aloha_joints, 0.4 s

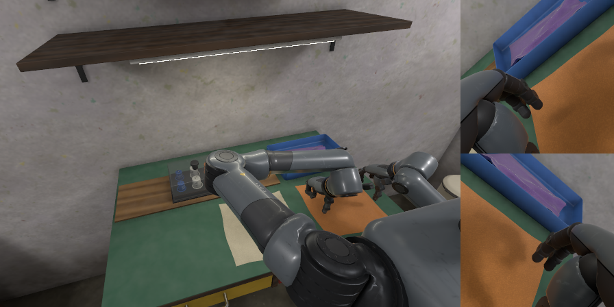R joints -10 30 -13 142 11 -86 29, 444 -241 49, 3 0 -100, 100 0 3, 71, tips 16 3 123, 28 90 125, 6 91 125, -13 40 67. L joints 81 39 -82 115 -134 84 -82, 442 -40 47, 2 0 -100, -100 0 -2, 68, tips 17 -4 124, 27 -89 125, 6 -89 125, -13 -40 67. Torso joints 586. Base. Camera -55 386 715, 78 -18 -61, -25 -97 -4
[1.418, 0.685, -1.424, 2.016, -2.345, 1.467, -1.437, 0.71, 0.017, -0.004, 0.124, 0.027, -0.089, 0.125, 0.006, -0.089, 0.125, -0.013, -0.040, 0.067, -0.181, 0.521, -0.228, 2.472, 0.188, -1.502, 0.500, 0.74, 0.016, 0.003, 0.123, 0.028, 0.090, 0.125, 0.006, 0.091, 0.125, -0.013, 0.040, 0.067, 0.586, 0.000, 0.000, 0.000]

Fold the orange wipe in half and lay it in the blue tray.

[1.380, 0.671, -1.440, 2.000, -2.391, 1.454, -1.434, 0.74, 0.017, -0.003, 0.124, 0.027, -0.090, 0.125, 0.006, -0.090, 0.125, -0.013, -0.040, 0.067, -0.211, 0.517, -0.252, 2.442, 0.158, -1.447, 0.499, 0.74, 0.016, 0.004, 0.123, 0.027, 0.091, 0.125, 0.006, 0.090, 0.125, -0.013, 0.040, 0.067, 0.586, 0.000, 0.000, 0.000]
